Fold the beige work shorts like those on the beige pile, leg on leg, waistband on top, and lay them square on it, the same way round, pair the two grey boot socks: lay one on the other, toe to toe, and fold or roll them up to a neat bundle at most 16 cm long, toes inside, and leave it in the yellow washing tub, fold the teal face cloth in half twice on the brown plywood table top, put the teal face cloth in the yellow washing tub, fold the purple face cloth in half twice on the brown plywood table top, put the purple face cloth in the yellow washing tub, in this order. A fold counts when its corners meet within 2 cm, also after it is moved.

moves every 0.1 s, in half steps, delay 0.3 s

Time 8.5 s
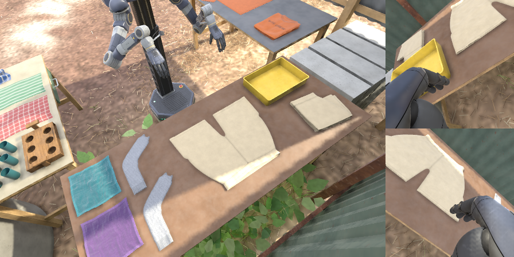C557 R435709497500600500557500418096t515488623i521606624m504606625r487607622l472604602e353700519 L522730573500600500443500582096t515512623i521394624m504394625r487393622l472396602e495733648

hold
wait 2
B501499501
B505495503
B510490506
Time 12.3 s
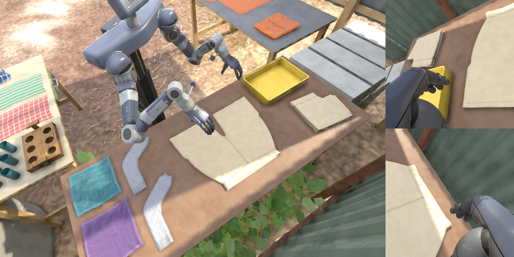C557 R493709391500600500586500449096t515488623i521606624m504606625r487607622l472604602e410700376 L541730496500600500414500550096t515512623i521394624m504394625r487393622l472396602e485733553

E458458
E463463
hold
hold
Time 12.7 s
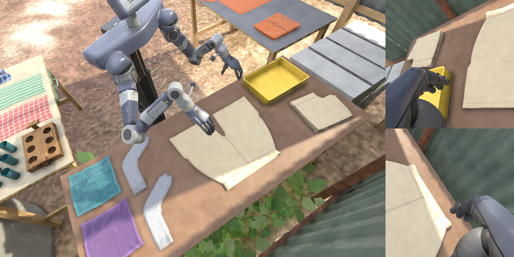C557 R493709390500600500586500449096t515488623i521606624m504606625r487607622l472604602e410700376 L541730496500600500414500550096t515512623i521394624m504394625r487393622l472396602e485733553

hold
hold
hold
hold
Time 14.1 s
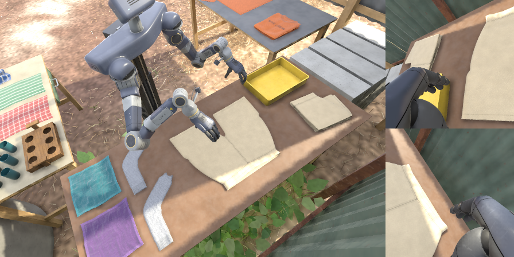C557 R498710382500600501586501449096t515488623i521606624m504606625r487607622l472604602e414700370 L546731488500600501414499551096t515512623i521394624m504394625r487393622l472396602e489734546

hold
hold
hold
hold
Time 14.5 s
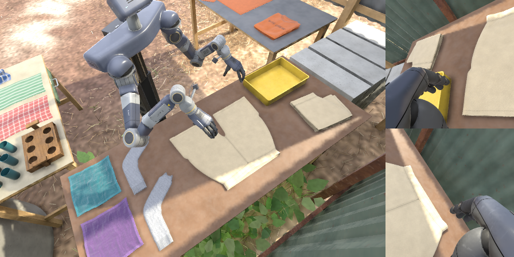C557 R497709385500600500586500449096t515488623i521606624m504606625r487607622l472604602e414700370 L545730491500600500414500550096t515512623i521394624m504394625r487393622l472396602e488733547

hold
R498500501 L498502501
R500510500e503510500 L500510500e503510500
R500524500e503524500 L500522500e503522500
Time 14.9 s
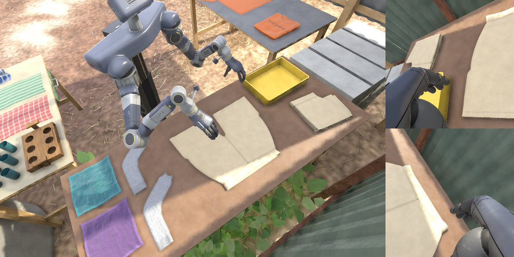C557 R497709384500600500586500449096t515488623i521606624m504606625r487607622l472604602e414700370 L545730490500600500414500550096t515512623i521394624m504394625r487393622l472396602e489733546

R498536501e501536502 L498534501e502534499
R498544501e498544501 L498544501e496542498
R497548503e498546501 L498548501e493546498
R497546503e498544501 L498546501e496544498
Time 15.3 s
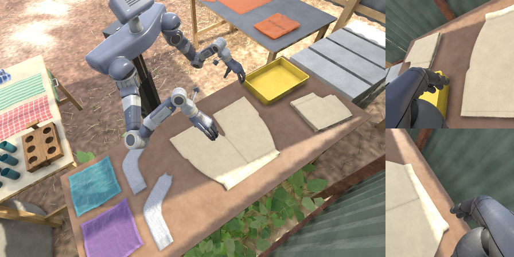C557 R497713384500600500586500449096t515488623i521606624m504606625r487607622l472604602e414703370 L545734490500600500414500550096t515512623i521394624m504394625r487393622l472396602e488736546

R498542501e500542500 L498542501e500540500
R498538501e503540500 L498540501e501540502
R498538501e503540500 L498538501e503540500
R498538501e503540500 L498538501e504540499
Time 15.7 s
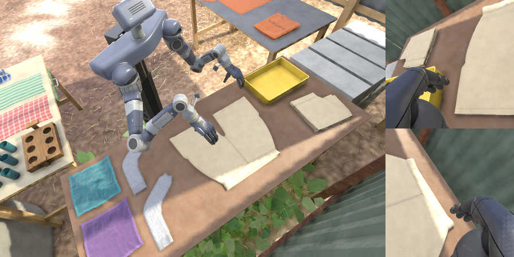C557 R497725384500600500586500449096t515488623i521606624m504606625r487607622l472604602e413715370 L545746490500600500414500550096t515512623i521394624m504394625r487393622l472396602e487748546

R498540501e500542500 L497538500e503540500
R498538501e502540499 L497538500e503538500
R497538500e500540500 L498538501e503540500
R497538500e502540499 L498540501e503540500
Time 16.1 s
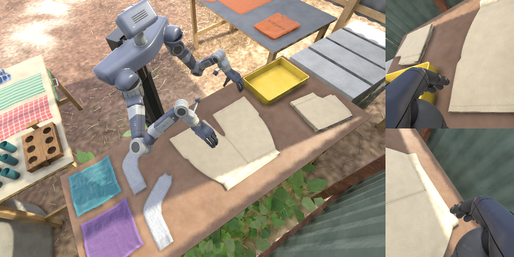C557 R497734384500600500586500449096t515488623i521606624m504606625r487607622l472604602e413724370 L545755490500600500414500550096t515512623i521394624m504394625r487393622l472396602e487757546

R498536501e503540500 L498536501e506540500
R498528501e506532498 L498528501e513534502
R498514501e505518496 L498514501e511520501
hold
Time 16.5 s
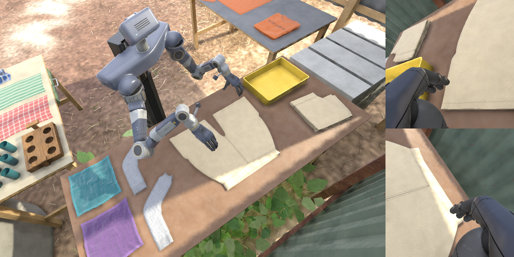C557 R497741384500600500586500449096t515488623i521606624m504606625r487607622l472604602e413730370 L545762490500600500414500550096t515512623i521394624m504394625r487393622l472396602e487764546

hold
hold
hold
hold
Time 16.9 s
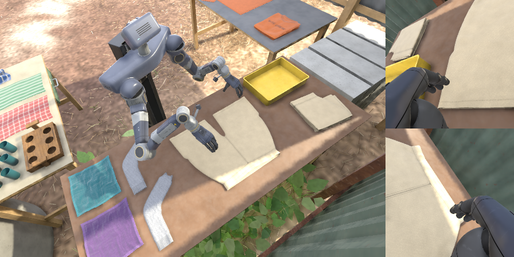C557 R497744384500600500586500449096t515488623i521606624m504606625r487607622l472604602e414735370 L545765490500600500414500550096t515512623i521394624m504394625r487393622l472396602e489768546

R500502500 L496500498500502500500
R500504497500498500500t500501500i500499500r500499500 L491498492500506500500t500499500i500501500r500501500l500501500
R502504493497494500500m500499500 L484496485500510500500m500501500
R505506490497492500500t500502501i500499501m500498500r500498500l500499501 L478494477500514500500t500498501i500502501m500503500r500502500l500501501
R507510486496490498500t500501500 L470492468500520500500m500502500l500502502
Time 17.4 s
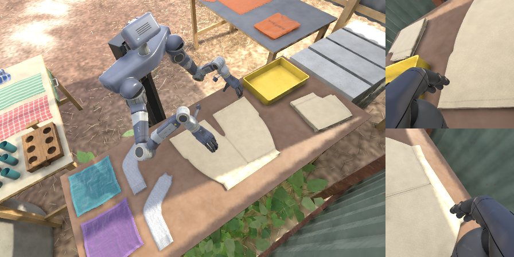C557 R497744384500600500586500450096t515488623i521606624m504606625r487607622l472604602e414735370 L545765489500600500414500551096t515512623i521394624m504394625r487393622l472396602e489768546

R509514482494488500500t500502501i500498501m500497500r500498500l500498501 L463490460500526500500t500498501i500502501m500503500r500503500l501503502
R512514480494484500500m500498500 L457490455500528500500l500501501
R513514478494484500500t500502501i500498500m500497500r500498500 L453492451500530500500t500497500i500503500m500503500r500503500l500501500
R515516477494484500500t500506501i500499500m500499500l500499501 L451492452500532500500t500493502i500503501m500501501
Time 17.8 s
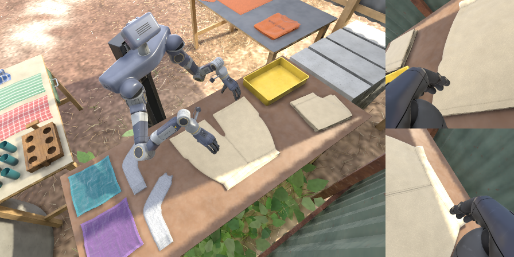C557 R499747380500600497590499457096t515490624i521603625m504604625r488604622l472603603e412736370 L538764482500600500423500564096t515510624i521397625m504396625r488396622l472399604e491768545

R515516477494484500500t500503500i500498500m500497500r500497500l500501500 L451494452500532500500t500497500i500502500m500503500r500503500l500501500e518492490
R513516478492484499500t500506501i500497501m500498500r500498500l500498501 L451494452498532501500t500495501i500502501m500502500e518492490
R513516478492484499500t500501500i500498500m500497500r500497500l500499501 L450494453498532501500t500487502i500507501m500504500r500503500l499499500e517492486
R515516477494484500500t500503501i500497500m500499500l500498501 L448496455498532501500t500499500i500502500e517494483
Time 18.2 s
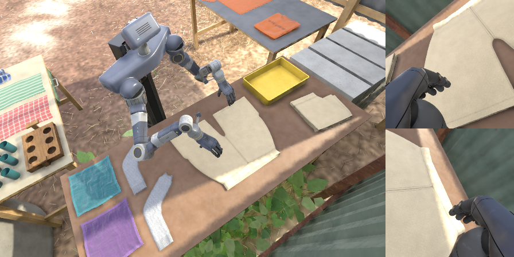C557 R502750376500600494594498467093t515493625i521601625m504602625r488602622l472602604e411737370 L529762473500600501438499578091t515505625i521399626m504399626r488399622l473403606e493767542

R513516476494482500500t500512502i500493501m500496500r500497500l500498501 L450498456499532498500i500501499m500504500r500503500l499499500
R512514477493482498500t500500499i500499499m500498500l500498501 L450498456500532500500t500506498i500499499
R512514480493486498500t500496498i500501499r500499500 L451498461500528500500i500498500m500501500
R507508489497492500500t500494499i500501500m500499500 L469498476498518501500t500488501i500505501m500503500
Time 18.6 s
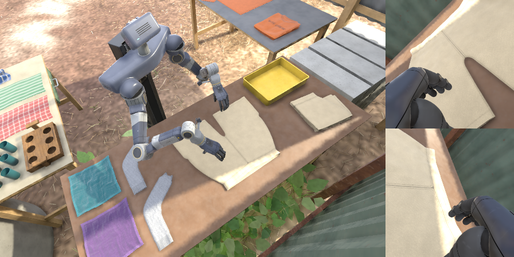C557 R506754370501599489598496479086t515498625i521597626m504599625r488599622l472599605e410737371 L519761462500600500459500591080t515499626i521404627m504403626r488402622l472403606e497765539

R502502499t500497499i500501500m500500501 Lt500498500i500501500m500501500
Rm500501500 Lt500490501i500506500m500503500
Rm500501500 Lt500504499i500496499m500499500
Lt500505499i500498499m500498500
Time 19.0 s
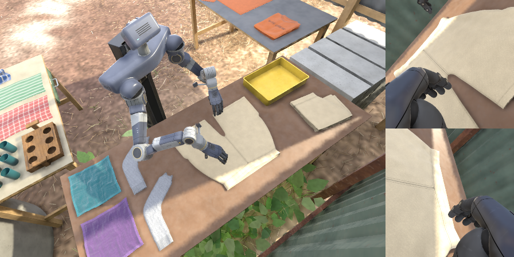C557 R508756366503599486599495488084t515497625i521596626m504597625r488597622l472598606e410738371 L511761455500600500475500597076t515497626i521406627m504406626r488404622l472404607e500764535

R498498501
Rm500499500
R497496503
Lt500501500
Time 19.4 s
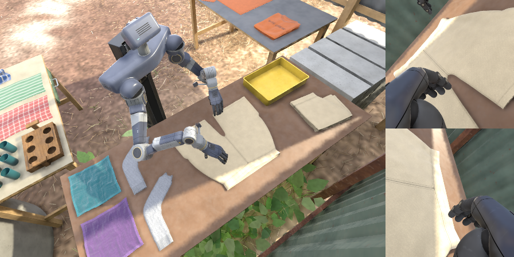C557 R508756366503599486599495488085t515497624i521596625m504598625r488597622l472598606e410738371 L511761455500600500475500597080t515500625i521405625m504405626r488404622l472404607e500764535

hold
hold
R506506492496492501500t500501500i500499500m500499500r500499500l500499500 L476498484499514498500t500498500i500502500r500502500l500501500
R513514481493486501500t500503500i500498500m500497500r500497500l500498501 L453496466500526497500t500491501i500505501m500502500r500504500l500502501
R516516476493484498500t500507501i500497501m500499500 L444498461502530499500t500499500i500501500m500501500
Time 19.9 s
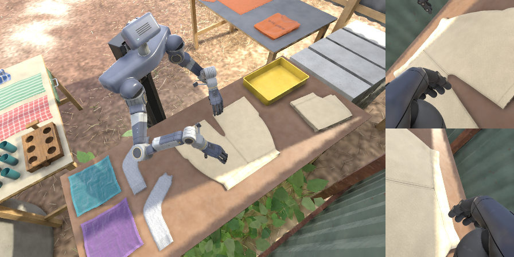C557 R508756366503599486599495488085t515497624i521596625m504597625r488597622l472598606e409738371 L511761455500600500475500597082t515502625i521405625m504405626r488404622l472404607e500764535

R513516476493482498500t500503500i500497500m500497500r500497500l500498501 L444498461500532500500t500489501i500506501m500504500r500503500l500501500
R513514478494482500500t500505501m500499500 L444500461498532501500t500501499i500501499
R513514478494484500500t500511500i500495500m500497500r500497500l500497501e507492496 L442502463498532501500t500495500i500502500m500502500r500502500
R515514477493484498500t500501500i500501500m500499500 L442504466500532500500t501484499i500508500m500505500
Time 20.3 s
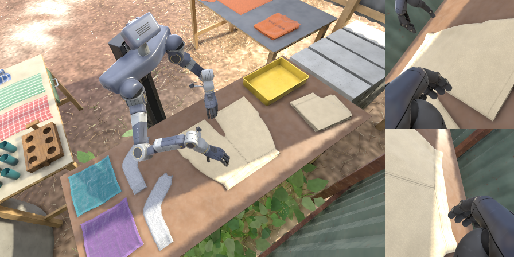C557 R511759361505598481600495500077t515502625i521593626m504595625r488594622l472596607e410738371 L500761447501600500497500600073t515496625i521409626m504406626r488408621l472407608e503762529

R513516478492484499500t500507500i500496500m500497500r500497500l500498501 L443506464500532500500t500499500i500501500m500501500r500502500l500501501e512486468
R513516478493484501500t500496500i500499500m500497500 L443508464498532501500t500495499i500505499m500504499e510486468
R513514478494484500500t500503500m500499500r500498500l501498501 L442510465498532501500t499509500i500498500m500502500r500502500l500502501
R513514478494484500500t500497500i500499500m500498500 L440512467500532500500r500502500
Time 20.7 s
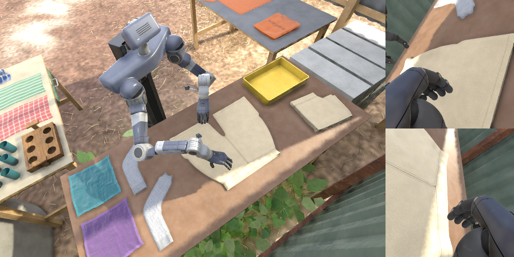C557 R514762356508597478599495511070t515507625i521591626m504592625r488592622l472593608e411737370 L489762440500600501518499598057t516485625i521415626m504411626r488409621l473408608e505760523

R515514477493484498500t500503500i500498500r500497500l500497501 L440512467499530498500t500505500i500499500m500501500r500503500l500502500
R513514478493484498500t500499500m500497500 L440516467497530500500l500501500
R513514478493484501500t500505500i500498500r500497500l500498500 L440518467498532501500t500499500i500502500m500502500r500502500l500502500
R513514478493484501500t501517498i500492500m500495499l500499500 L440520470498532501500t500498500
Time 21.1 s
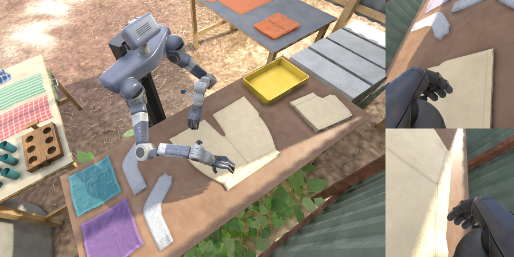C557 R518767350511596474597496525066t515508625i521588626m504589625r488589622l473590609e415736371 L475764430501600500544499590064t515493625i521414626m504413625r488412621l473411609e506757513

R513516478494482500500t500498500i500501500m500499500r500497500l500498500 L440520470500532500500t501490500i500505500m500504500r500502500l500502500
R513516478493482498500t500505499i500494500m500495500 L439522471500532500500t500500499i500501500m500501500
R513514478493484498500t499493500i500499500m500497501r500498500l500498500 L439522471498530501500t500491499i500506500m500504500r500502500l500502500
R513512481494486500500m500498500 L441522474498528501500t499502500i500499500m500501500
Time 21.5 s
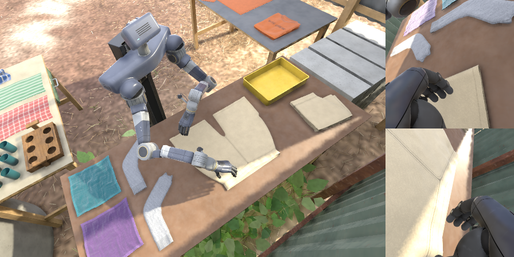C557 R521770345514595472593497536052t516518624i521583626m504585625r488586622l472588609e418736371 L463768424500600500562500579061t515491625i521415626m504415625r488414621l473413609e505755506

R511512482494486500500t500496500m500499500r500498500l500499500 L447520477498526501500t500501500i500500499r500502500
R510510487494488500500t500499500l500499500 L456516482498522501500i500498500
R508506491496492501500 L466512487499516498500e492488475
R503504495497494500500 L476508494499510498500
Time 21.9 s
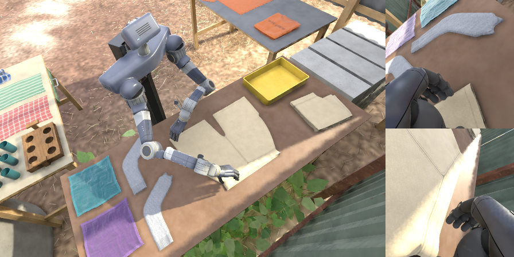C557 R524773340518594469588498547056t515512625i521582626m504583626r488584622l472585609e423734372 L450773417500600500578500562053t515486625i521419626m504418625r488416621l473415609e502753496

R502502499 L487506498498506501500
L493502501498504501500
R498498501498500501500
hold
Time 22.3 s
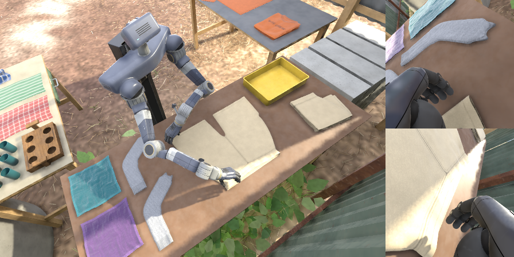C557 R526775337520593468585499553056t515511624i521582626m504582625r488582622l472585609e427733373 L444776414500600500585500553056t515488624i521417626m504418625r488417621l473415609e499751490

hold
hold
R500496503
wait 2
L498498504
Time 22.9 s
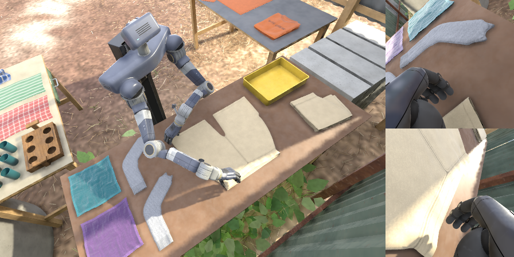C557 R526775337520593468585500553056t515511624i521582626m504582625r488582622l472585609e427733373 L443776414500600499585500552056t515488624i521417626m504418625r488417621l473415609e499751490

hold
hold
hold
R498504504500500497500 L500504503
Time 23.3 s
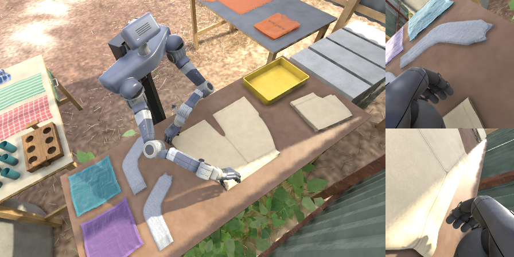C557 R526775337520593468585500553056t515511624i521582626m504582625r488582622l472585609e427733373 L443776414500600499585500552056t515488624i521417626m504418625r488417621l473415609e499751490

R500512503502500496500 L501510502502500499500
R498518501503500495500 L503516503
R498520501503500495500 L501520504502500499500
R500522503503500495500 L501522504503500497500
R500522503503500495500 L503520503
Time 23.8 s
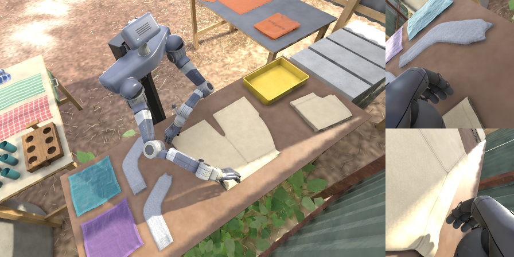C557 R526777337521593469585499553056t515511624i521582626m504582625r488582622l472585609e427734373 L443777414500600500585500552056t515488624i521417626m504418625r488417621l473415609e499752490

R500520503503500495500 L500516503500500497500
R500512503502500496500 L500512503
R500506503500500497500 L500506503502500499500
hold
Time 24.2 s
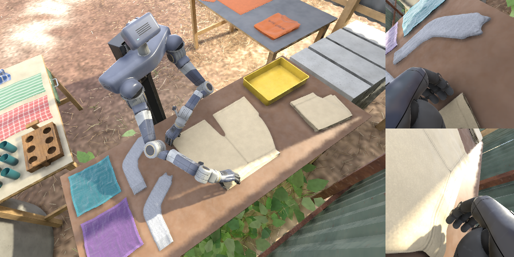C557 R526782337525593471585494552056t515511624i521582626m504582625r488582622l472585609e427737375 L444782414502600502585498552056t515488624i521417626m504418625r488417621l473415609e498753491

hold
hold
hold
R498496504
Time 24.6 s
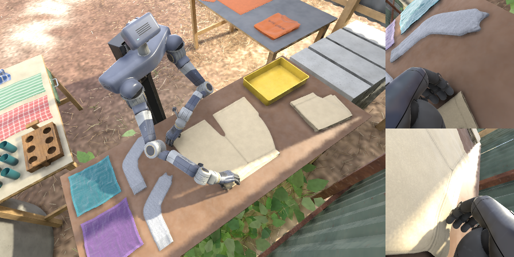C557 R526784337527592472585491552056t515511624i521582626m504582625r488582622l472585609e427739375 L444784415503600503585496552056t515488624i521417626m504418625r488417621l473415609e498753491

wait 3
L500500503
R500500503 L500504503
R500502503 L500506503
R498502504 L500506503
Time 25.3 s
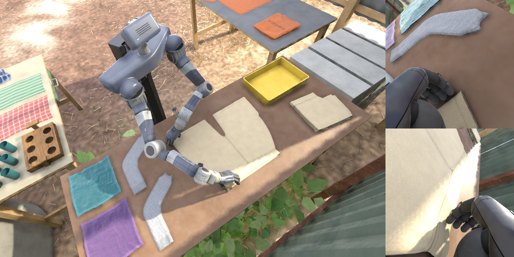C557 R526784337527592472585491552056t515511624i521582626m504582625r488582622l472585609e426739375 L444784415503600502585496552056t515488624i521417626m504418625r488417621l473415609e498753491

R498502504 L500504503
L500504503
R500502503
R500504503 L500506503i500501500
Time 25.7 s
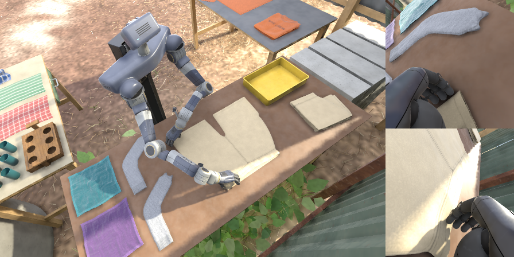C557 R526784337527592472585491552056t514511624i521582626m504582625r488582622l472585609e427739376 L444785415503600502585496552055t515488624i521418626m504418625r488417621l473415609e498754491

hold
Rt502501500 Lm499500500
R498504501 L500504503
R498506501
Rt503501500
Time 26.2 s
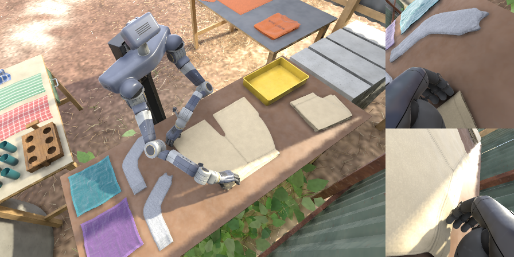C557 R526784337527592472585492552056t514511624i521582626m504582625r488582622l472585609e427739376 L444785415502600502585497553055t515488624i521418625m504418625r488417621l473415609e498754492

hold
R500504503 Li501500500
Ri500499500 Lm501500501
hold
Rt504501501 L500506503
L500506503
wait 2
Rt504502500
R500506503500500503500 L500504503500500500500
R500506503497500505500
R500504503497500505500 L500504503498500501500
R500504503498500504500 Lm500499500
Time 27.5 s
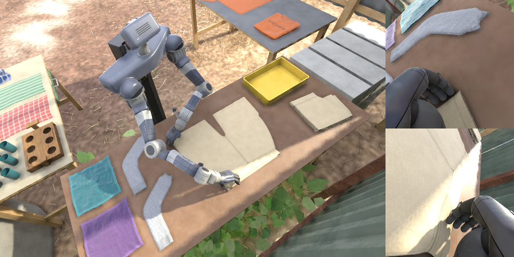C557 R526784337526592471585492552056t514511625i521582626m504582625r488582622l472585609e427738376 L444785414502600502585497553055t515488624i521418625m504418625r488417621l473415609e498754492

L500504503
L500506503
Ri501500500
R498506501 Lt499499500i499500500
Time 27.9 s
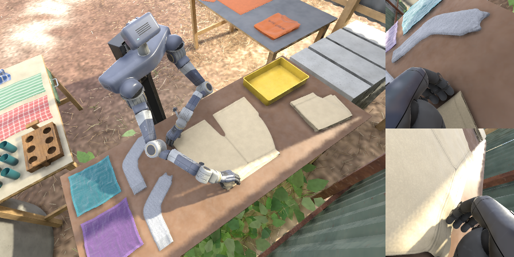C557 R526785338523592469585496553055t516512625i521582626m504582625r488582622l472585609e428738375 L444785414501600500585499553055t515489624i521418625m504418625r488417621l473415609e498755493

Rt502501499i501500499
Lm500499500
hold
Rt501500500
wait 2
R498506504t500505501i500498501m500499500r500494500l500494500 Lt500497500i500501500m500501500r500506500l500506500
Rt500513499i500494500m500496499 L503506503t501489499i500506500m500503500
R501506504t501526496i500487499m500493498 L504506505t501478497i500511499m500506499
Rt503537490i500479497m500489498r500497500l500497500 L504506505t503466492i500519497m500510498r500502500l500503500
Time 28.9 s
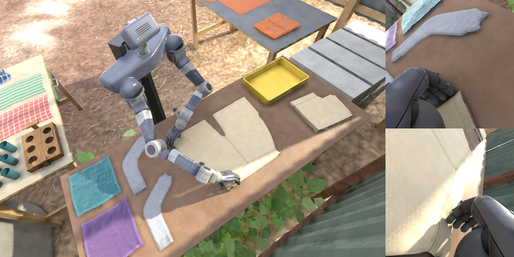C557 R526785337523592469585496552056t516512624i521582625m504582625r488582622l472584609e428738375 L444785415501600501585499553055t515489624i521418625m504418625r488418621l473415609e498755492

R500506503t503532489i500478496m500488498r500495500l500495500 L502506506t503467490i500520496m500511498r500505500l500505500
R500506503t501516494i500484497m500490499r500492500l500492500 Lt503477491i500516496m500511498r500508500l500508500
Rt499499502i500493499m500494500r500491500l500491500 L501502504t500493499i500508499m500508500r500510500l500509500
R500506503t499493504i500495500m500497501r500492500l500492500 L503504503t500503503i500504500m500504501r500508500l500508500
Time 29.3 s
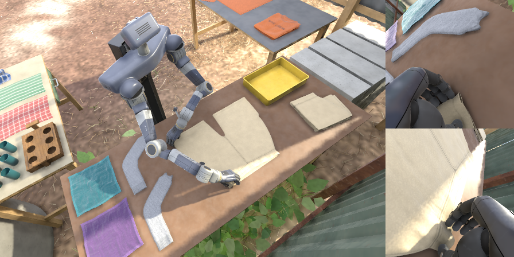C557 R527785338523592470585496553013t517543618i520568624m504572624r488576622l472577609e428738376 L445786415501600501585499553018t517462620i521433624m504426624r488424622l473422609e498755493

R501506502t499493504i500497500m500499501l500496500 L504504505t500505503i500503500l500504500
R503506503t499489504i500500501m500501501r499500500l500501500 L505506506t500510504i500499501m500499501r500499500l500499500
Rt499487504i501503502r499502500 Lt500514505i500496502l500498500
R501506502t499488503i501505502m500502501r500503500 L505506503t499514504i500495502m500499501
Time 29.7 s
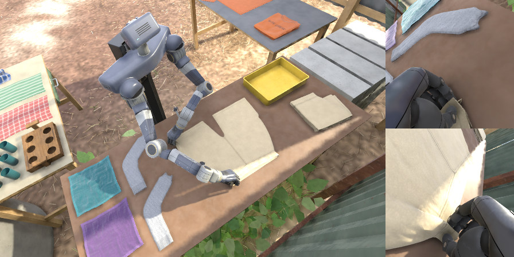C557 R528785339523592470585496553006t517543620i520563624m504565624r488565622l472567609e429738376 L445786415501600500585499553004t515456619i521438623m504435624r488435622l472433609e498755494

R503506503t499497501i501504501r500496500l500496500 L505506503502502499500t500505502i500496501m500498501r500504500l500504500
Rt500507499i500501501m500499500 L507508505t500497500i500501500m500501500l500505500
R503506503t502519495i500496499m500495499 Lt502486496i500506498m500504499
R503506503t503529488i500490497m500492497 L504506505t503475490i499514496m500508498
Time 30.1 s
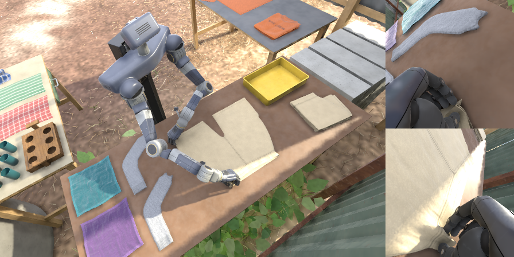C557 R528785339523592470585496553019t515531624i521562624m504566625r487567622l472569609e429737376 L446785416501600500585499553014t515465623i521437624m504434624r488433622l472431609e498755494

R503506503t504531484i500485494m500490496r500498500l500498500 L504506505t504471485i499517494m500509497r500502500l500501500
R501506504m500492497 L504504505t504476486i499516494m500508497l500502500
R501506504i499485494l500498500 L505506503t504476486i499517493m500508497r500502500l500502500
R504506505t503526485i499484494m500492497r500498500l500498500 L507506505i500518493r500502500l500502500
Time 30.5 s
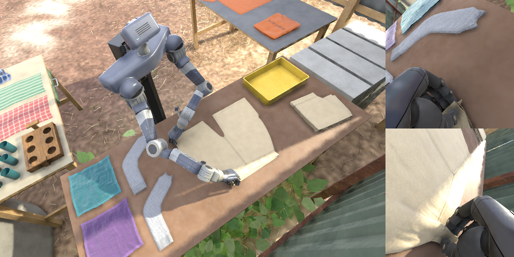C557 R529785339523592470585496553003t516543621i521560623m504562624r487562622l472564609e430737376 L446786416501600501585499552002t515455620i521439624m504437624r488438622l472436609e498755495

Ri499483494 Lt504476486i500519493m500508497
R504504505t504527485 L507506505t504475486r500502500l500502500
Rm501491497r500499500l501499500 Lt504475486
Ri499482493r500499500 Li499520493
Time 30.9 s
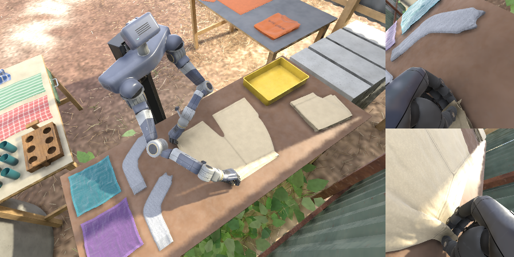C557 R529785339523592470585496553002t516544621i521560624m504561624r487560622l472562609e430737376 L447785416501600501585499552000t515454620i520438624m504439623r488440622l472438609e498756495

Rl500499500 Lt504475485m501509497r500502500
Rt504528485m500491497r500499500l500499500 Li499521492l500501500
Rt504528484l500499500 Li498521492
R500504503i499481493r500499500l500499500 L502506506t503474485m500509497
Rm501490496r500499500l500499500
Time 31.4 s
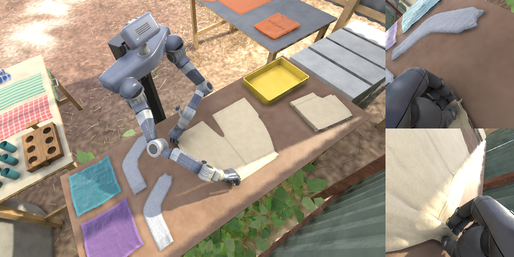C557 R530785340523592470585496553002t516544621i521560624m504561624r487558622l472560609e431737376 L447785416500600500585499552000t517454620i522438625m504439624r488442622l472440609e499756495

Rt504529483l500499500 Li499522491r500501500l501501500
Ri500480492m501490496r500499500l500499500 Lt504473484m501509496
Lr500502500
Ll500501500
